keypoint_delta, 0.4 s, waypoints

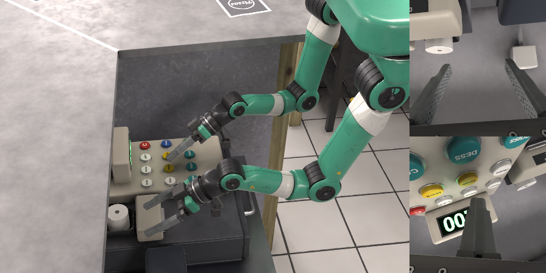R -98 1066 1185, -77 55 -33, 9 -42 -90, 0. L -138 1035 916, -84 54 -10, 12 0 -99, 80. Camera 2066, 0 64 77, 100 0 0

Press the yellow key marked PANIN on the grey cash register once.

R563456527479503544496451446 L500500500
